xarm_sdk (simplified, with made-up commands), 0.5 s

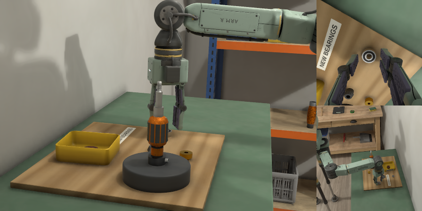R 706 -301 869, 0 0 -100, -88 -47 0, 46. Camera 502 691 1160, 21 -95 -24, -97 -23 3
arm.set_servo_cartesian([706.0, -301.1, 869.5, 179.9, 0.3, -62.1])
arm.set_gripper_position(325)

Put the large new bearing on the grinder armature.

arm.set_servo_cartesian([706.2, -300.6, 851.4, 179.9, 0.3, -62.1])
